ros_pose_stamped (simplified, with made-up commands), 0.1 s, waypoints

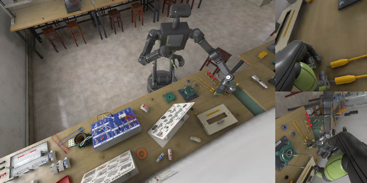R 475 -24 1155, 47 35 -81, -59 81 1, 25, tips 15 27 124, 21 67 126, 4 67 126, -12 68 121, -28 70 110. L 560 452 780, 1 0 -100, -78 62 -1, 10, tips 18 -29 106, 18 -65 108, 6 -43 74, -10 -40 66, -22 -39 59. Base. Camera 1240 -358 2018, -51 -3 -86, 1 100 -4
right_pose: {position: {x: 0.4753, y: -0.0238, z: 1.1546}, orientation: {x: -0.292, y: 0.904, z: 0.100, w: 0.295}}
right_gripper: {position: 0.0248}
right_thumb: {thumb_x: 0.0147, thumb_y: 0.0271, thumb_z: 0.1243}
right_index: {index_x: 0.0208, index_y: 0.0666, index_z: 0.1255}
right_middle: {middle_x: 0.0041, middle_y: 0.0673, middle_z: 0.1258}
right_ring: {ring_x: -0.0125, ring_y: 0.0676, ring_z: 0.1215}
right_little: {little_x: -0.0281, little_y: 0.0698, little_z: 0.1097}
left_pose: {position: {x: 0.5598, y: 0.4524, z: 0.7803}, orientation: {x: -0.435, y: 0.900, z: -0.003, w: 0.001}}
left_gripper: {position: 0.0097}
left_thumb: {thumb_x: 0.0179, thumb_y: -0.0293, thumb_z: 0.1059}
left_index: {index_x: 0.0176, index_y: -0.0646, index_z: 0.1083}
left_middle: {middle_x: 0.0061, middle_y: -0.0434, middle_z: 0.0745}
left_ring: {ring_x: -0.0104, ring_y: -0.0401, ring_z: 0.0658}
left_little: {little_x: -0.0217, little_y: -0.0395, little_z: 0.0594}
base: {forward: 0.0000, left: 0.0000, turn_left: 0.000}

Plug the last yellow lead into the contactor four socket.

right_pose: {position: {x: 0.4738, y: -0.0236, z: 1.1553}, orientation: {x: -0.290, y: 0.905, z: 0.101, w: 0.294}}
right_gripper: {position: 0.0253}
right_thumb: {thumb_x: 0.0148, thumb_y: 0.0268, thumb_z: 0.1243}
right_index: {index_x: 0.0208, index_y: 0.0671, index_z: 0.1248}
right_middle: {middle_x: 0.0041, middle_y: 0.0678, middle_z: 0.1253}
right_ring: {ring_x: -0.0125, ring_y: 0.0675, ring_z: 0.1215}
right_little: {little_x: -0.0280, little_y: 0.0698, little_z: 0.1097}
left_pose: {position: {x: 0.5296, y: 0.4287, z: 0.7743}, orientation: {x: -0.432, y: 0.902, z: -0.003, w: 0.003}}
left_gripper: {position: 0.0092}
left_thumb: {thumb_x: 0.0172, thumb_y: -0.0287, thumb_z: 0.1053}
left_index: {index_x: 0.0176, index_y: -0.0645, index_z: 0.1083}
left_middle: {middle_x: 0.0060, middle_y: -0.0433, middle_z: 0.0743}
left_ring: {ring_x: -0.0102, ring_y: -0.0402, ring_z: 0.0654}
left_little: {little_x: -0.0210, little_y: -0.0391, little_z: 0.0587}
base: {forward: -0.0001, left: 0.0004, turn_left: 0.000}
